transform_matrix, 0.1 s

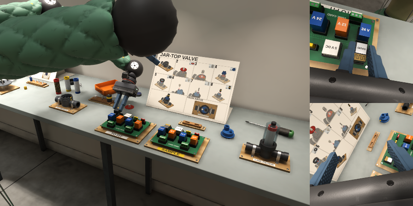R 784 -303 316, 63 -44 -65, -57 -82 0, 90. L 689 -163 72, -68 -24 -69, -34 94 1, 22. Base. Camera 137 -977 577, 62 64 -44, 72 -69 1
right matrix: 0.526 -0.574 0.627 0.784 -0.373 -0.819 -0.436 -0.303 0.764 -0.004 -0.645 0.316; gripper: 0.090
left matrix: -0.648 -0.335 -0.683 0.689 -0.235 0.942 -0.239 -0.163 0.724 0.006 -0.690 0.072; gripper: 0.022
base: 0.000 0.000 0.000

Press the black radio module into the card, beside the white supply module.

right matrix: 0.526 -0.574 0.628 0.784 -0.373 -0.819 -0.436 -0.303 0.764 -0.005 -0.645 0.316
left matrix: -0.648 -0.337 -0.683 0.689 -0.236 0.941 -0.241 -0.163 0.724 0.005 -0.690 0.072; gripper: 0.000
